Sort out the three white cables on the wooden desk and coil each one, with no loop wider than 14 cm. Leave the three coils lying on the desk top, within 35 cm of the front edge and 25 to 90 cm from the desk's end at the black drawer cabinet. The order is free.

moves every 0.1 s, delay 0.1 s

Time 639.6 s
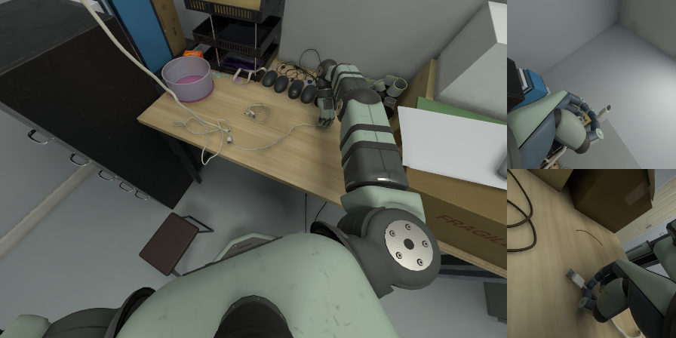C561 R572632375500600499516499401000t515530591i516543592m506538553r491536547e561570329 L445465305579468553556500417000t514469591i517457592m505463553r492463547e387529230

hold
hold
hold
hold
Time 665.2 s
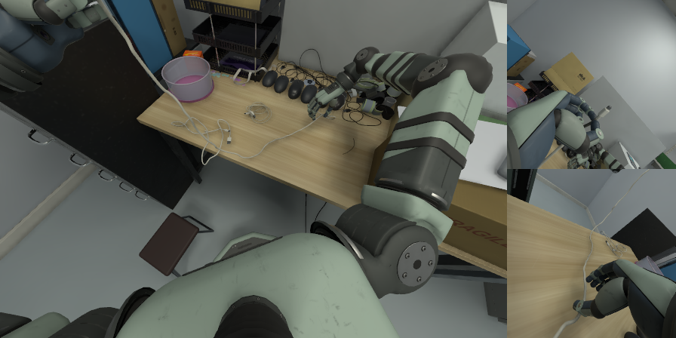C561 R563616371501600491403499477036t513515605i517563606m503564605r490564602e583546316 L458516314596477515515500401000t514469591i517457592m505463553r492463547e375558233

hold
Re499497499
R500499499500499499500
R501499498500493499500
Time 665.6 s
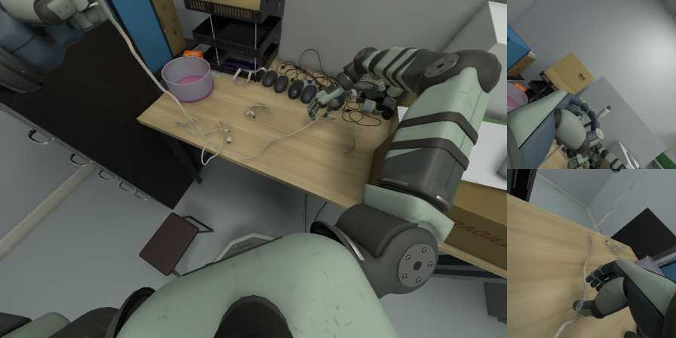C561 R563617371501600491403499476036t513515605i517563606m503564605r490564602e583544315 L458516314596477515515500401000t514469591i517457592m505463553r492463547e375558233

R501500499500485500500
R501501500500482500500
R501501500500481500500e482510512
R502500500500481500500
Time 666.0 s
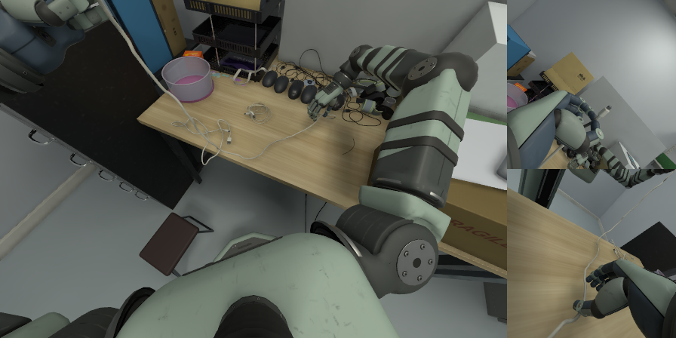C561 R564617372503600492411499454036t513515605i517563606m503564605r490564602e577548319 L458516314596477515516500401000t514469591i517457592m505463553r492463547e375558233

R501499499500481500500
R502500499501481500500
R501501500501481500500
R501501500500481500500t500500499
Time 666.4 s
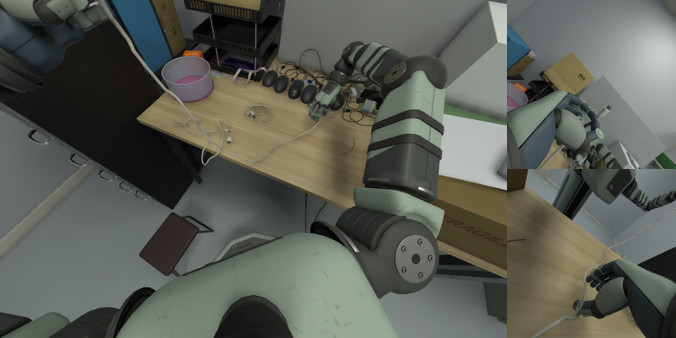C561 R564617372505600494428499431036t513515605i517563606m503564605r490564602e571552323 L458516314596477515515500401000t514469591i517457592m505463553r492463547e375558233

R501500500500482500500
R501500499500488500500
hold
R500499498t499499500
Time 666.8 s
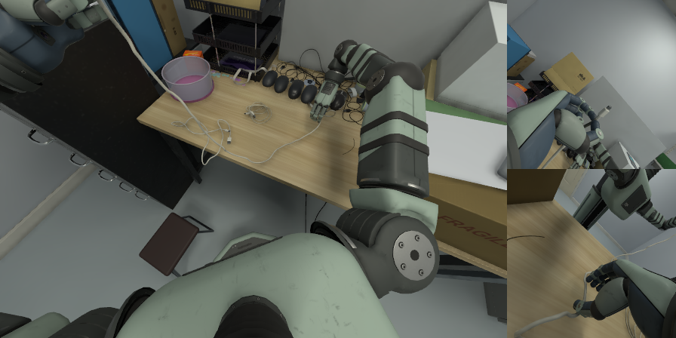C561 R565617372506600494441499419036t513515604i517563606m503564605r490564602e568555325 L458516314596477515515500401000t514469591i517457592m505463553r492463547e375558233

hold
hold
hold
hold
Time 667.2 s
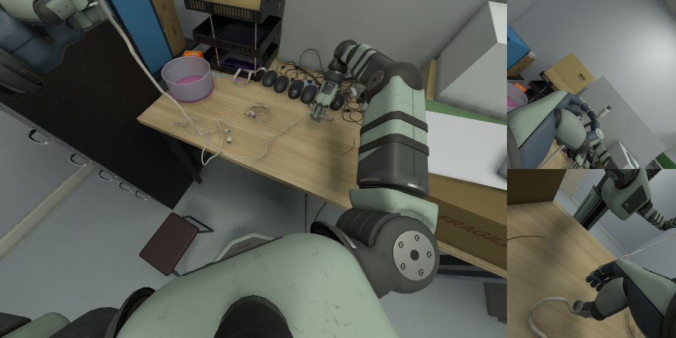C561 R565617372506600494441499419036t512515604i517563606m503564605r490564602e568555325 L458516313596477515515500401000t514469591i517457592m505463553r492463547e375558233

Rt500500501
hold
hold
hold
